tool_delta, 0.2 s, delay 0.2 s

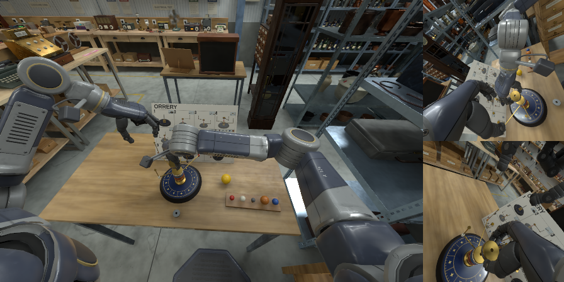R -146 464 326, 1 100 0, -60 1 80, 38, tips 15 19 124, 24 72 125, 6 72 125, -10 42 56, -22 41 51. L -223 323 329, 0 100 1, -89 0 -45, 58, tips 15 -10 125, 24 -83 125, 6 -84 126, -10 -40 66, -21 -39 60. Base. Camera 1484, 0 73 69, 100 0 0

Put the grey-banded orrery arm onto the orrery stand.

R500501539500500500485t502529492i498485496m500486495r500500500l501499501 L500500500500500500501t500500500i500500500m500500500r500500500l500500500 B500500500
